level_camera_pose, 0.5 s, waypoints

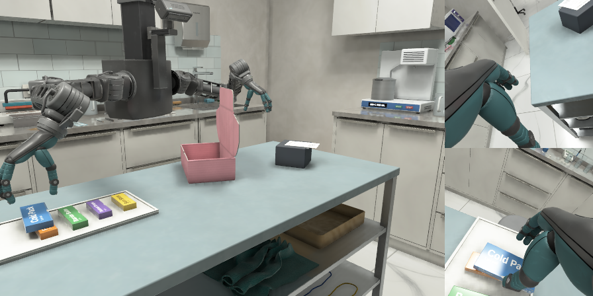R -419 268 689, 11 98 -14, -82 0 -57, 66, tips 15 6 124, 21 87 126, 4 87 125, -13 88 122. L 166 201 1623, 0 100 0, -89 0 46, 96, tips 15 12 123, 21 -106 124, 4 -106 125, -13 -107 122. Base. Camera 356, 0 24 97, 100 1 0
R395567422511598486418500443066t500500500i500500500m500500500r500500500 L541550656500600500411500546096t500500500i500500500m500500500r500500500 B500500500

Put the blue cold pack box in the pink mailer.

R395579422510598485418500443058t500506500i500497500m500498500r500496500
